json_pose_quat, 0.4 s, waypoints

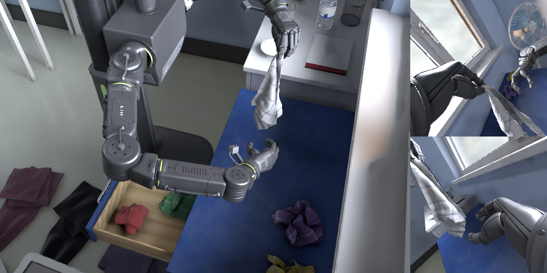R 495 -257 299, -37 84 -41, 91 42 4, 37, tips 13 15 104, 17 64 105, 3 64 105, -11 65 102, -23 67 92. L 501 -88 496, 17 -42 -89, -63 65 -42, 0, tips 12 -37 104, 21 -42 106, 2 -38 105, -10 -38 102, -23 -40 92. Base. Camera 606 -992 1217, -23 60 -77, 95 32 -3
{"right": {"position": [0.495, -0.257, 0.299], "rotation": [0.450, -0.444, -0.711, -0.307], "gripper": 0.037, "thumb": [0.013, 0.015, 0.104], "index": [0.017, 0.064, 0.105], "middle": [0.003, 0.064, 0.105], "ring": [-0.011, 0.065, 0.102], "little": [-0.023, 0.067, 0.092]}, "left": {"position": [0.501, -0.088, 0.496], "rotation": [0.004, -0.351, 0.908, -0.231], "gripper": 0.000, "thumb": [0.012, -0.037, 0.104], "index": [0.021, -0.042, 0.106], "middle": [0.002, -0.038, 0.105], "ring": [-0.010, -0.038, 0.102], "little": [-0.023, -0.040, 0.092]}, "base": [0.000, 0.000, 0.000]}

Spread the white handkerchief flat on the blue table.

{"right": {"thumb": [0.013, 0.014, 0.104], "index": [0.018, 0.065, 0.105]}, "left": {"thumb": [0.015, -0.056, 0.094], "index": [0.016, -0.030, 0.101], "middle": [0.004, -0.032, 0.102], "ring": [-0.010, -0.039, 0.102], "little": [-0.023, -0.041, 0.092]}}
